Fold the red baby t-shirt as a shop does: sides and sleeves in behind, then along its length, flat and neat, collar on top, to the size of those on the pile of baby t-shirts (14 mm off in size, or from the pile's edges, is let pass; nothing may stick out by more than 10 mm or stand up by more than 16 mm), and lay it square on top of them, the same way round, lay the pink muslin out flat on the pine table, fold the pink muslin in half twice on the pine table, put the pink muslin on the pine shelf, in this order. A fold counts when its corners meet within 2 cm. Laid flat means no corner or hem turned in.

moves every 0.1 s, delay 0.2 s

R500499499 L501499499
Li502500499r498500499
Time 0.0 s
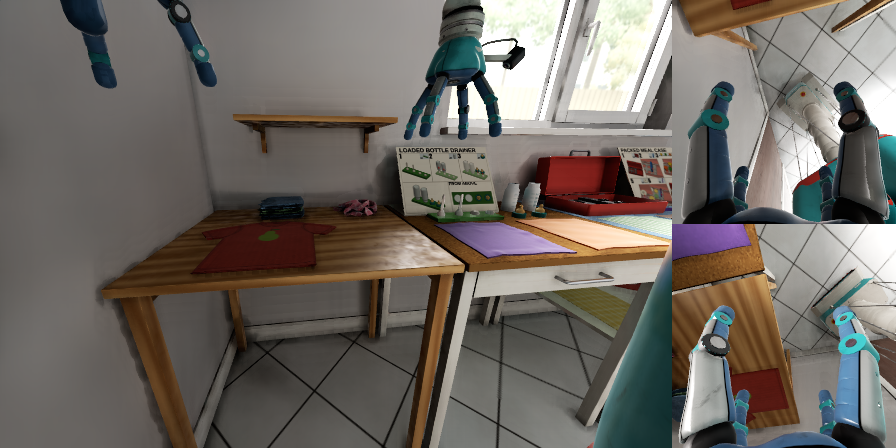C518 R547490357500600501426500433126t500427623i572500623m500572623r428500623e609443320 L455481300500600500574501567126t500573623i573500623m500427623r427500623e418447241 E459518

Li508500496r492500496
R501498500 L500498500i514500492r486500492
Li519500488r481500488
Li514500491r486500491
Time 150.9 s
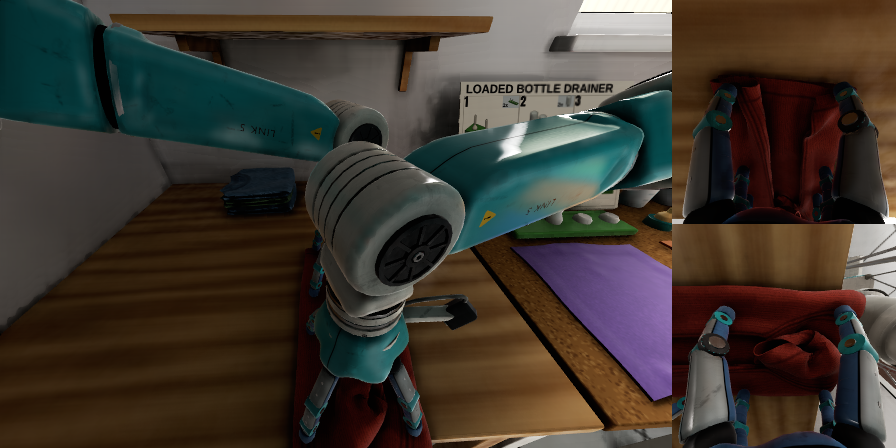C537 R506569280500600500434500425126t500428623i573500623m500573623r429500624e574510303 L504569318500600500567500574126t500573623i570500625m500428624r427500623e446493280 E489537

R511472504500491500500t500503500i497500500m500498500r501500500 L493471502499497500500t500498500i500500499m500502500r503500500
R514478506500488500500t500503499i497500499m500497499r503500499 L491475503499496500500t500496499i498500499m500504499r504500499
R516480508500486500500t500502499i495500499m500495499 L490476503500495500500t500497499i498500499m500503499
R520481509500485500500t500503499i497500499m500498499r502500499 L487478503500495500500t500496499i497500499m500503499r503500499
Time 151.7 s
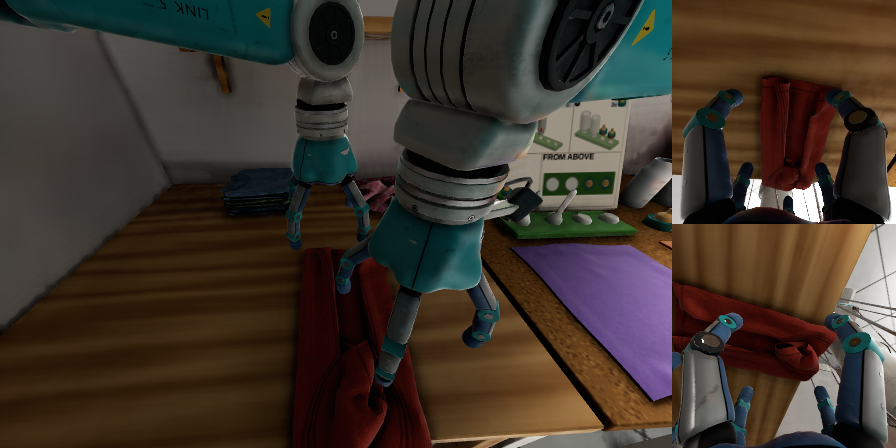C537 R519548286500600500459500409111t500438623i562500624m500562624r437500623e586494309 L495548321500600500558500581111t500562623i562500623m500437623r437500623e434481284 E489537

R536488518500485500500t500503501i491500501m500491501r509500501 L477485504500495500500t500493500i492500500m500508500r508500500
R541490519500485500500t500498500i498500500m500498500r503500500 L474487504500495500500t500494500i495500500m500505500
R544491520500485500500t500506499i490500499m500491499r510500499 L473489504500495500500t500495500i492500500m500508500r509500500
R544493521500486500500t500509499i491500499m500491499r510500499 L472491504500496500500t500494500i495500500m500505500r505500500
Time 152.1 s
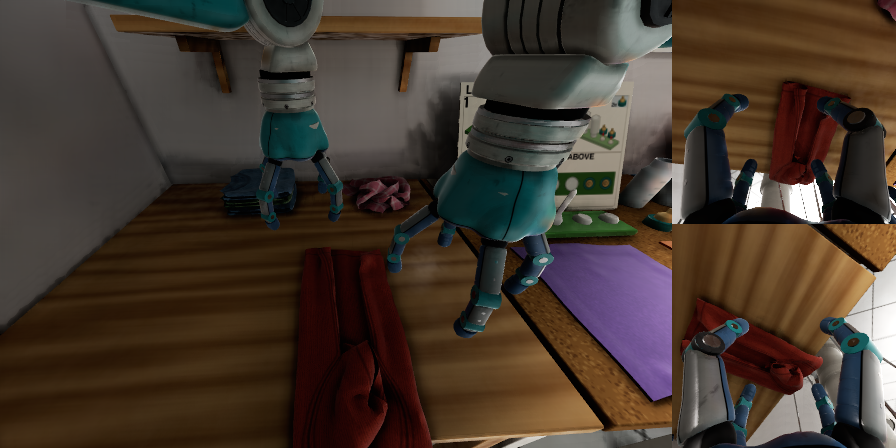C537 R533544294500600500480500402099t500444624i556500624m500556624r443500624e602484307 L485542323501600500552499585094t500552623i555500623m500445623r445500623e426477284 E489537

R541495520500487500500t500510500i490500500m500490500r511500500e537476476 L473493504500496500500t500494500i495500500m500505500r505500500
R534497517501489500500t500507500i495500500m500495500r505500500e529480479 L478496503500497500500t500494500i495500500m500505500r505500500
R525497512501492500500t500506500i496500500m500495500r504500500e519486484 L485498502500498500500t500501500i495500500m500505500r505500500
R513498506t500501500i491500499m500491499r509500499 L493498501t500501500i495500500m500505500r504500500
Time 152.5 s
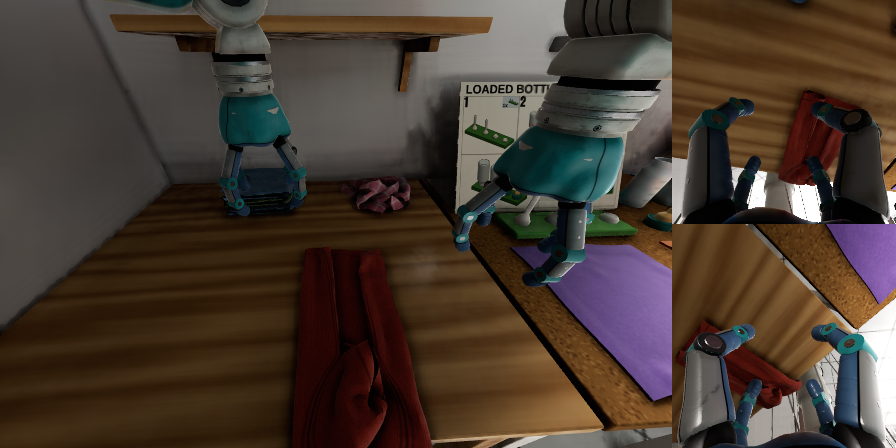C537 R551541303500600500500500400081t500452623i546500623m500547623r454500623e620474297 L474539325501600500546499589081t500546623i549500623m500452623r452500623e416474283 E489537

R504499501t500497500i498500500m500498500r502500500 L497498500500499500500t500498500i497500500m500503500r503500500
Rt500503500i497500500m500497500r503500500 Lt500492499i493500499m500508499r508500499
Rt500503500i503500500m500502500r497500500 Lt500499500i498500500m500502500r502500500
Rm500502500 Lt500501500i501500500m500499500r499500500 B499500499
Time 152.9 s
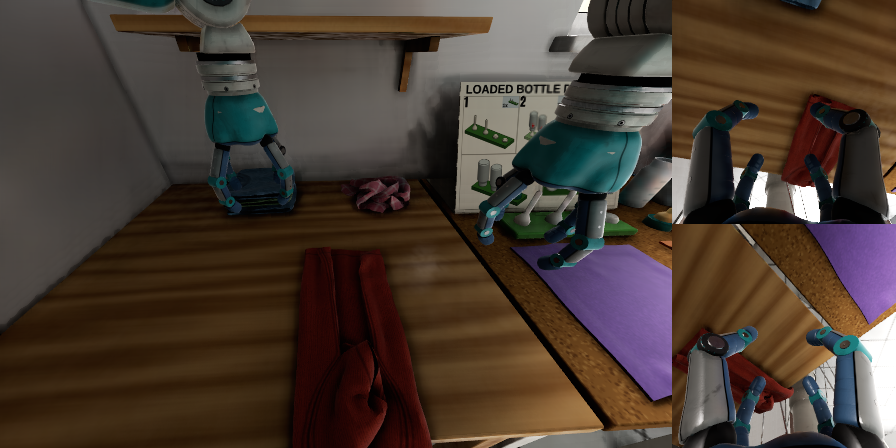C537 R556541306500600501505501400074t500454623i541500623m500541623r459500623e625470293 L471539325501600500545499589074t500544623i544500623m500457623r456500623e413474282 E489537

Rr498500500 Li502500500 B491500494
B477500485
R501497496 B463501475
R502497495 L502496495 B453500467
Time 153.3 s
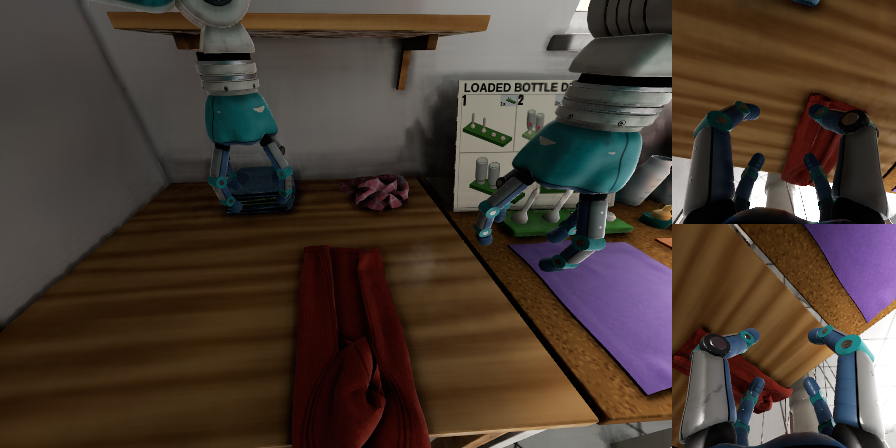C537 R556541305500600500505500400072t500457623i543500623m500543623r457500623e625470294 L471539325501600500545500589072t500543623i543500623m500458623r458500623e412474281 E489537

R501498497500500500500 L502498498 B447500462
R500499500 B447500458
L501499500 B452499459
B463497465
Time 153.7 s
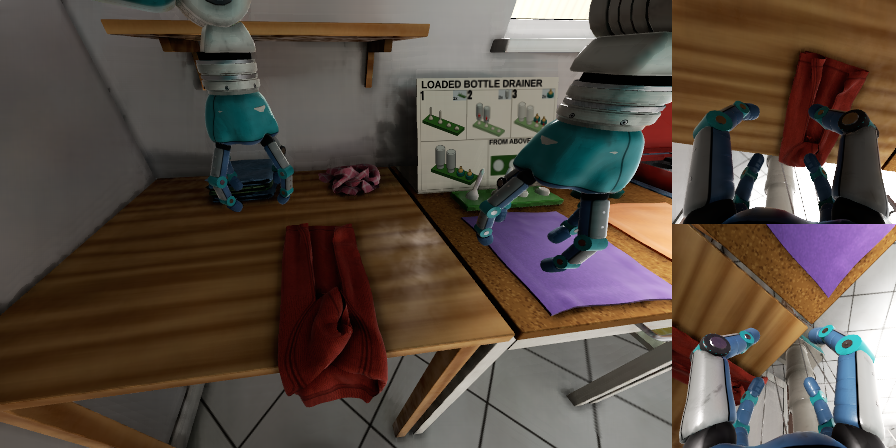C537 R556541305500600500505500400072t500457623i543500623m500543623r457500623e624470297 L471539325501600500545499589073t500543623i543500623m500457623r457500623e412474284 E489537

B479497471
hold
L500500503
R499499500
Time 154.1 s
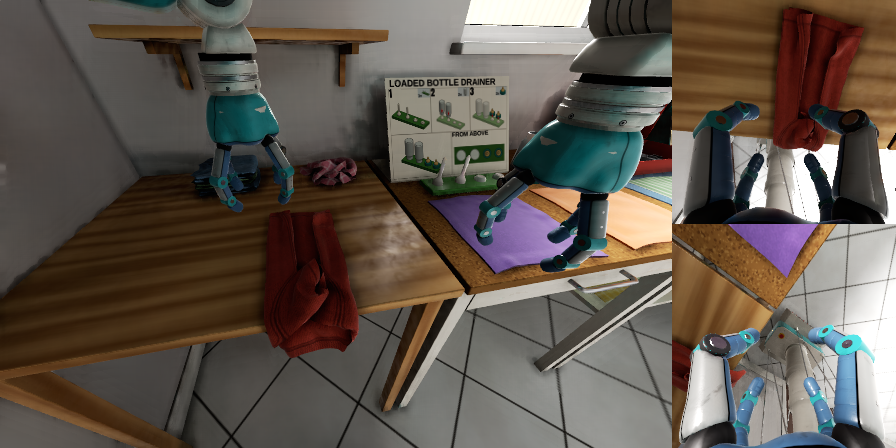C537 R556541306500600501505501400072t500457623i543500623m500543623r457500623e625471295 L471539325501600501545499589073t500543623i543500623m500457623r457500623e412475282 E489537

R499497497
hold
L500499500
hold
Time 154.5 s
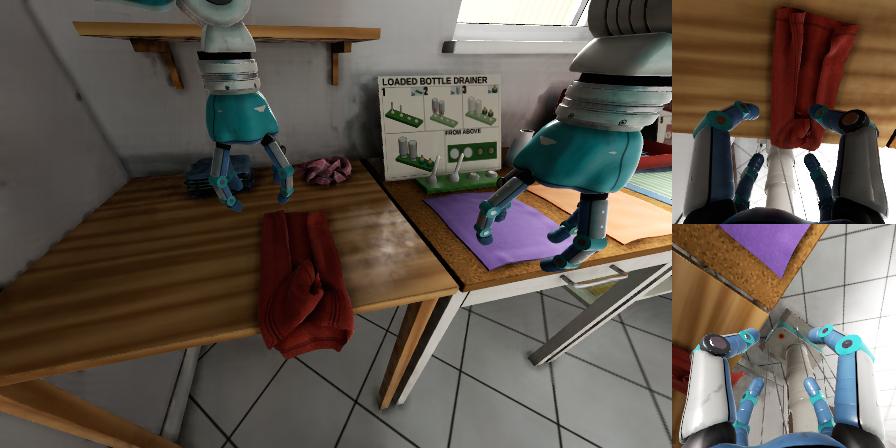C537 R556541306500600500505500400072t500457623i543500623m500543623r457500623e625470293 L471538325501600500545499589073t500543623i543500623m500457623r457500623e413474282 E489537

hold
hold
hold
L500500499 B500500500
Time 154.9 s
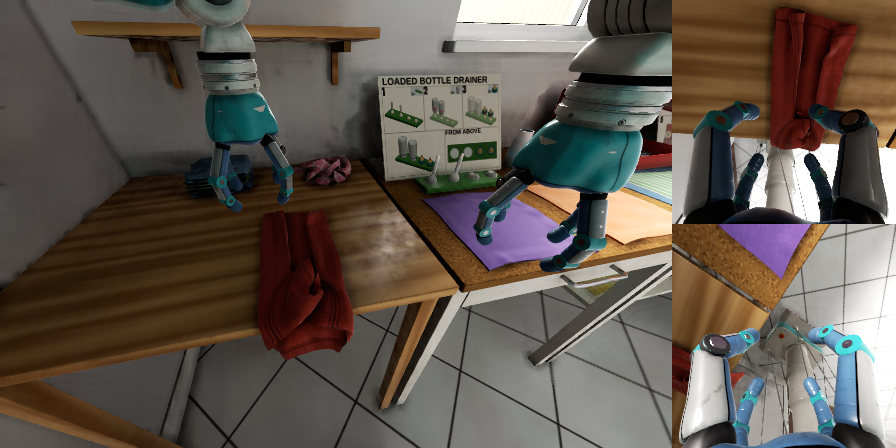C537 R556541306500600500505500400072t500457623i543500623m500543623r457500623e625470293 L471539325501600500545499589073t500543623i543500623m500457623r457500623e413474282 E489537

L503501497500501498500
L507505494499503495500
L512510491498504492500
L517514488498506489500e496512497
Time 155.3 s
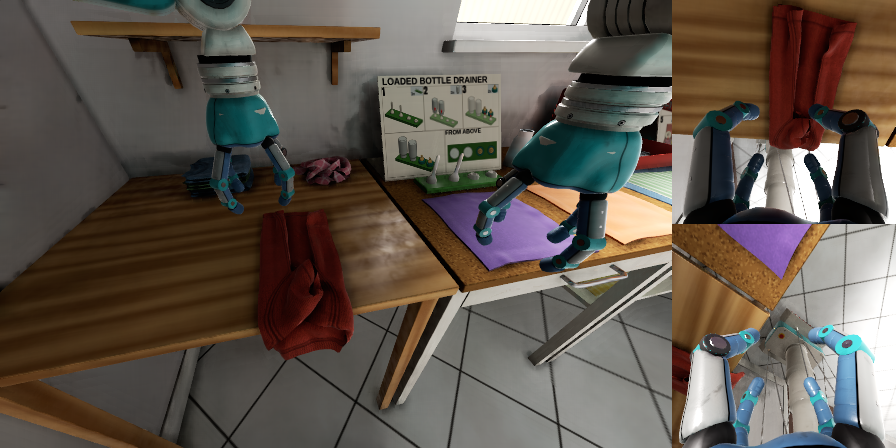C537 R556541306500600500505500400072t500457623i543500623m500543623r457500623e625470293 L472540324503600500546499589073t500543623i543500623m500457623r457500623e413475282 E489537

L523517483498508486500e496517496
L528519479498508482500e493522493
L532519475498508478500e492527491
L535517472499508475500e491529489
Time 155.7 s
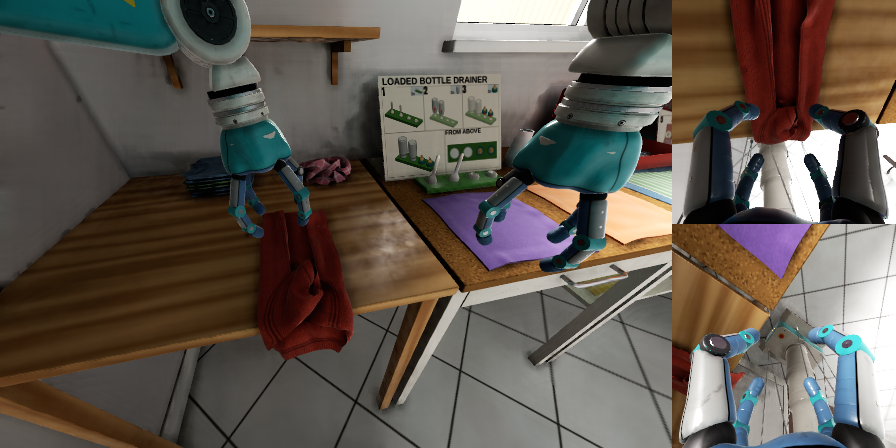C537 R556541306500600500505500400072t500457623i543500623m500543623r457500623e625470293 L480547319520598496554493584073t500543623i543500623m500457623r457500623e411480280 E489537

L538514470500507473500e491533486
L540509469501505471500e492535484
L540504468502503468500e491537480
L538497470503500467500e491538476
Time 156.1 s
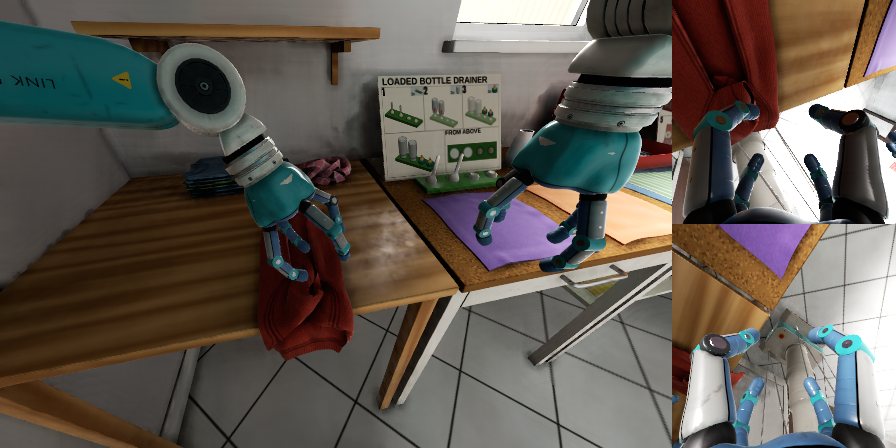C537 R556541306500600500505500400072t500457623i543500623m500543623r457500623e625471293 L497554307554584491556472578073t500543623i543500623m500457623r457500623e408493276 E489537

L534490473504495467500e492539473
L529485477505491467500e492539469
L522481482505486469500e493538466
L514480488505481471500e494537462
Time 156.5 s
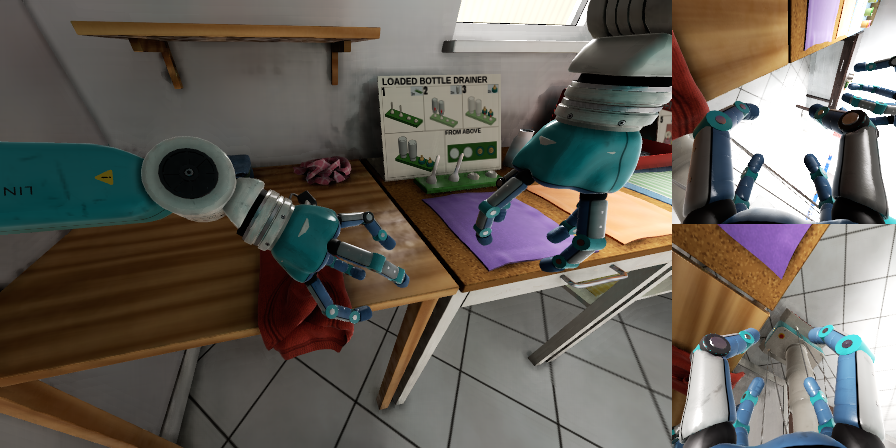C537 R556541306500600500505500400072t500457623i543500623m500543623r457500623e625470293 L514551295587550497534446577073t500543623i543500623m500457623r457500623e404509266 E489537

L504480493505478474500e495535460
L495482498504474478500e497534456
L486486501503470483500e498531454
L478491502501469487500
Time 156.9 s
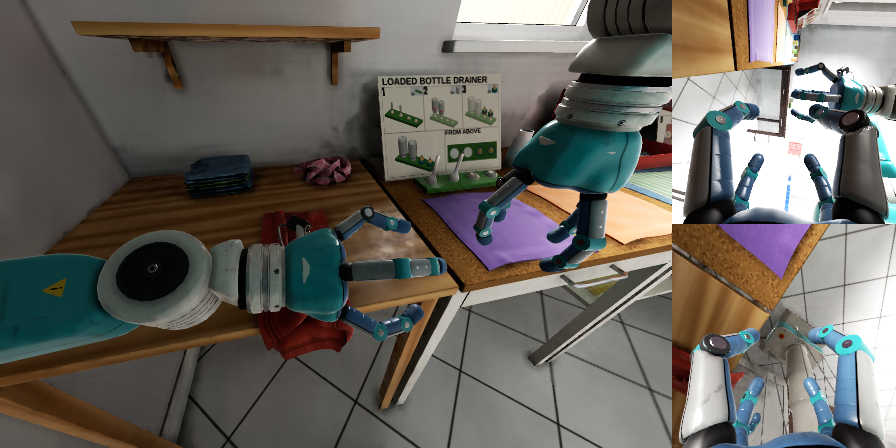C537 R556541306500600500505500400072t500457623i543500623m500543623r457500623e625470293 L519542292596511526487435575073t500543623i543500623m500457623r457500623e402523251 E489537

L472498502498468491500e501524453
L467504500496468495500e503521454
L464510497494469499500e504517455
L462515493491471502500e504514456
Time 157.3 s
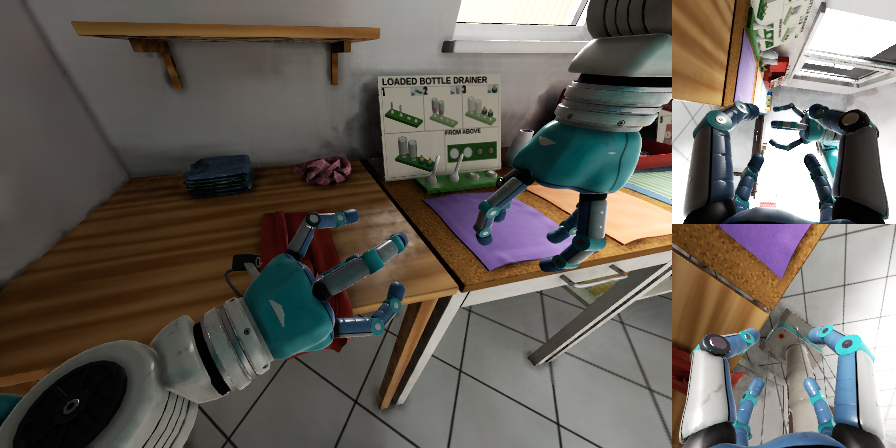C537 R556541306500600500505500400072t500457623i543500623m500543623r457500623e625471293 L508540294574496567445441558073t500543623i543500623m500457623r457500623e402535232 E489537

L462517489489473504500
L464519486488476506500
L467520483488479507500
L470519481488482507500
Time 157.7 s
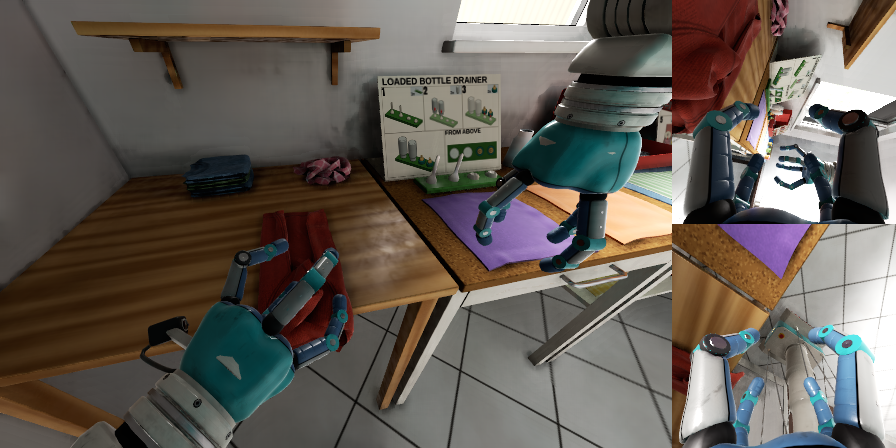C537 R556541306500600500505500400072t500457623i543500623m500543623r457500623e625471293 L491548291541510591426445539073t500543623i543500623m500457623r457500623e403541214 E489537

L474517480488485507500
L478514481489488506500
L483511484491490505500
L487508487493493504500
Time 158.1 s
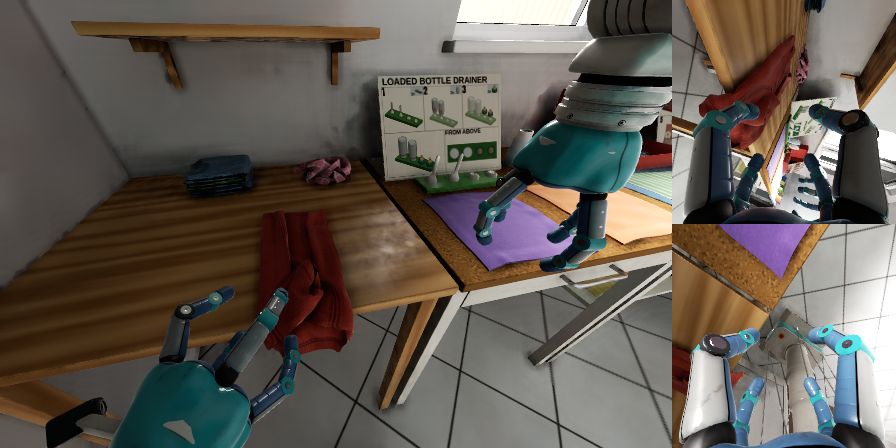C537 R556541306500600500505500400072t500457623i543500623m500543623r457500623e625470293 L478556283516530594423443531073t500543623i543500623m500457623r457500623e405543201 E489537

L492505490495496503500
L496502495497498502500
hold
L500498500
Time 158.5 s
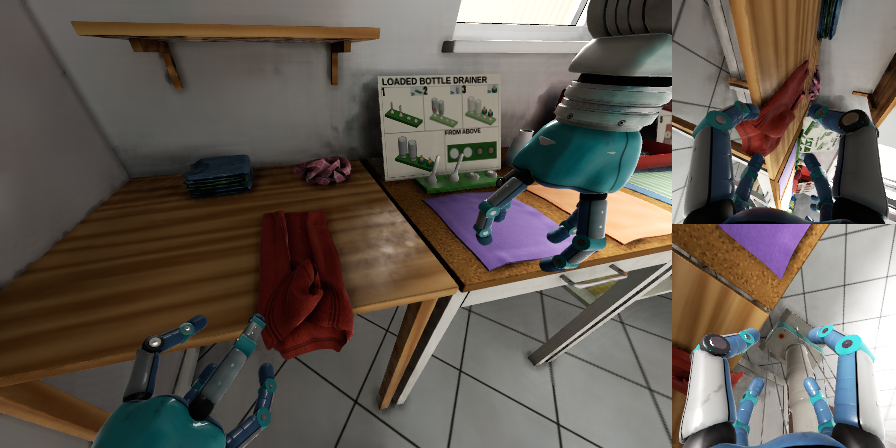C537 R556541306500600500505500400072t500457623i543500623m500543623r457500623e625470293 L473560278506539592424442529073t500543623i543500623m500457623r457500623e406543195 E489537

hold
hold
hold
R498500497499499501500
R493503493497497504500
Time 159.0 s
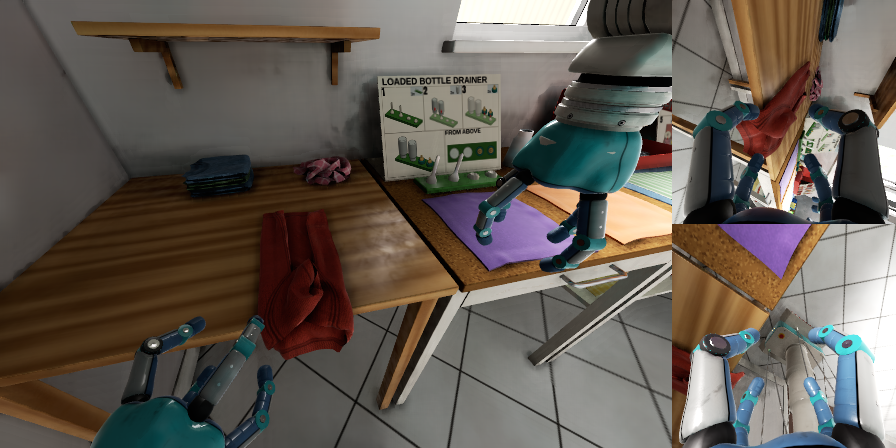C537 R556541306500600500505500400072t500457623i543500623m500543623r457500623e625470293 L473560278505540592424442529073t500543623i543500623m500457623r457500623e406543194 E489537

R487506489495494507500
R481508484494492510500
R476509479493490514500
R471510474491488518500
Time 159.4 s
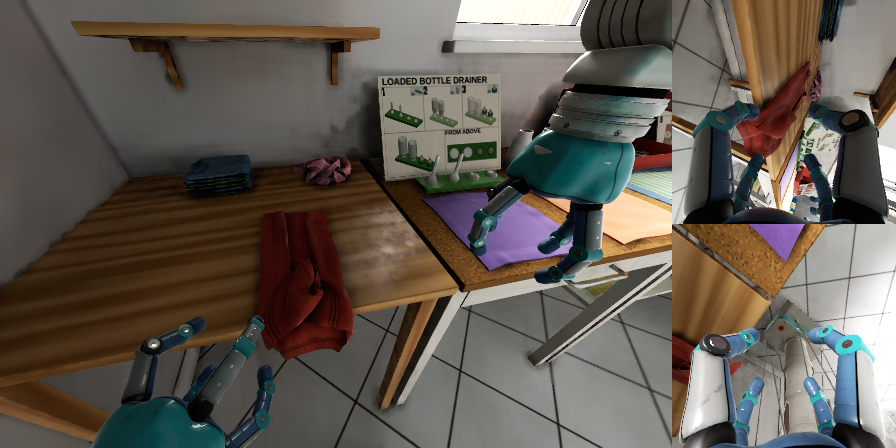C537 R552544302493600495512495401072t500457623i543500623m500543623r457500623e625472293 L473560278505540592424442529073t500543623i543500623m500457623r457500623e406543194 E489537

R466509470491487521500
R462506467491488525500e498523496
R458502466492489529500e499523495
R457497467493491531500e499526493
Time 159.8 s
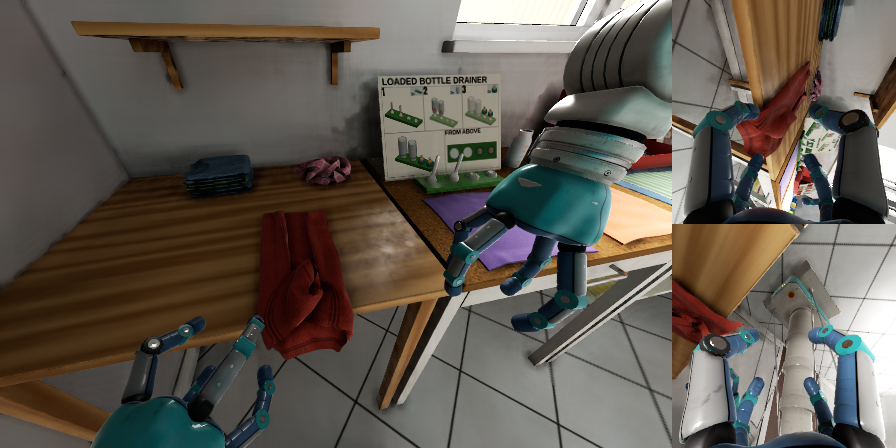C537 R538548290469593479531489406072t500457623i543500623m500543623r457500623e624480293 L473560278505540592424442529073t500543623i543500623m500457623r457500623e406543194 E489537

R455491468495494534500e499531489
R456486473497498536500e499532486
R458482479499503536500e499533484
R462480488502508535500e499534481
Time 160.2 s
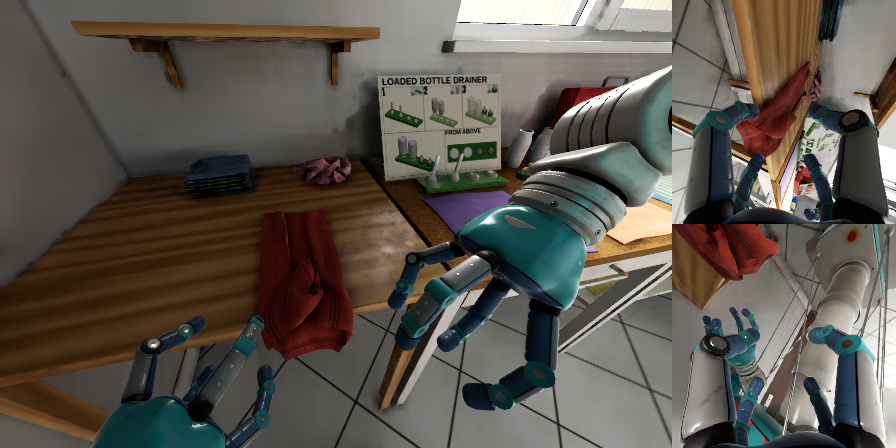C537 R519546276435567465546499411072t500457623i543500623m500543623r457500623e624491290 L473560278505540592424442529073t500543623i543500623m500457623r457500623e406543194 E489537

R466479496504514533500e498535477
R473481505506519530500e498534474
R481485513507524525500e498532471
R489491519508529518500e498532469
